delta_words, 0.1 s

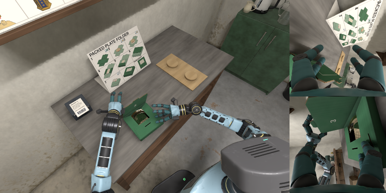R 61 821 434, -98 18 -7, 18 98 -1, 112, tips 18 -67 131, 19 65 132, -19 65 132, -19 -66 131. L -153 756 487, -1 46 89, 1 -89 46, 69, tips 19 43 131, 19 -43 131, -19 -42 131, -19 43 131. Base. Camera 1745, 0 83 56, 100 0 0

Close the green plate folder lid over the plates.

R left 3 down 8 near 1 tipnear 1t500501500i500530481m500507497r500500500 L right 32 down 5 near 37 tipaway 0 open 1t500500500i500500501m500501500r500500500
